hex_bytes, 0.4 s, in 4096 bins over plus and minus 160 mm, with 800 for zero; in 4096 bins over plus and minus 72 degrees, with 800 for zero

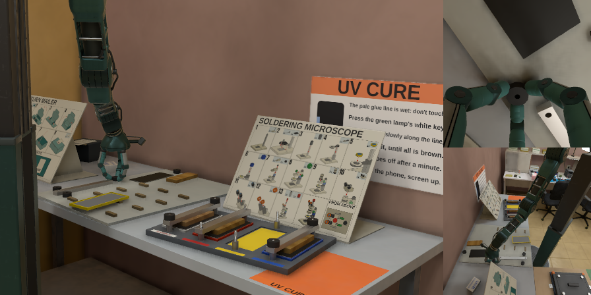R -353 444 1841, 0 100 0, -20 0 -98, 23, tips 0 -20 152, 17 10 152, -17 10 152. Base. Camera 467, 0 18 98, 100 -2 0

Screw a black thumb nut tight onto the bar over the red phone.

8348076D97FF80182AF1B800800800800800800800800800800800800
